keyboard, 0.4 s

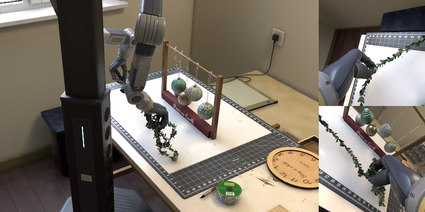R 8 927 1406, 3 100 2, 75 -4 66, 4, tips 15 38 124, 21 56 125, 4 58 125, -13 53 122, -28 54 109. L -155 912 1785, 30 95 -6, 93 -31 -20, 0, tips 15 -41 124, 22 -52 126, 6 -52 126, -12 -47 122, -28 -49 109. Camera 1088, 1 51 86, 100 -3 0

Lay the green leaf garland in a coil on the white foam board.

R> d1 f19 s2 q9 x4
